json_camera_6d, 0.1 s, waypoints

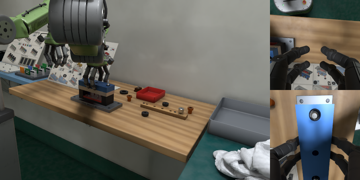R -178 -25 966, -7 95 32, -51 24 -83, 51, tips 19 -32 146, 18 34 146, -18 34 146, -18 -33 146. L -383 -127 1007, -7 95 32, -88 -21 43, 22, tips 18 19 147, 18 -19 147, -18 -18 147, -18 19 147. Base. Camera 388, 7 -95 -32
{"right": {"position": [-0.178, -0.025, 0.966], "rotation": [0.858, 0.218, -0.466, -0.510, 0.241, -0.826], "gripper": 0.051, "thumb": [0.019, -0.032, 0.146], "index": [0.018, 0.034, 0.146], "middle": [-0.018, 0.034, 0.146], "ring": [-0.018, -0.033, 0.146]}, "left": {"position": [-0.383, -0.127, 1.007], "rotation": [-0.478, 0.248, -0.843, -0.876, -0.209, 0.435], "gripper": 0.022, "thumb": [0.018, 0.019, 0.147], "index": [0.018, -0.019, 0.147], "middle": [-0.018, -0.018, 0.147], "ring": [-0.018, 0.019, 0.147]}, "base": [0.000, 0.000, 0.000]}

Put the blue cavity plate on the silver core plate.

{"right": {"position": [-0.178, -0.028, 0.964], "rotation": [0.858, 0.218, -0.466, -0.510, 0.242, -0.825], "gripper": 0.036, "thumb": [0.019, 0.001, 0.132], "index": [0.018, -0.015, 0.123], "middle": [-0.018, -0.015, 0.123], "ring": [-0.018, 0.016, 0.123]}, "left": {"position": [-0.383, -0.127, 1.007], "rotation": [-0.478, 0.248, -0.843, -0.876, -0.210, 0.435], "gripper": 0.023, "thumb": [0.018, 0.019, 0.147], "index": [0.018, -0.020, 0.147], "middle": [-0.018, -0.019, 0.147], "ring": [-0.018, 0.019, 0.147]}, "base": [0.000, 0.000, 0.000]}
